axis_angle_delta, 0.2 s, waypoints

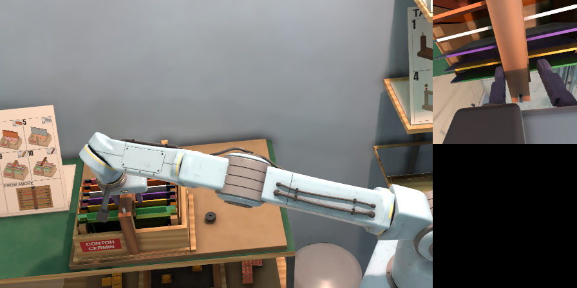R 772 140 180, 11 -18 -98, -85 -52 0, 44. Base. Camera 40 873 1218, 39 -64 -66, -88 -46 -7

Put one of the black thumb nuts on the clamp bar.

position: 0.0 0.0 0.6; rotation: 0.35 -0.93 0.12 0.2
base: 0.0 0.0 0.0
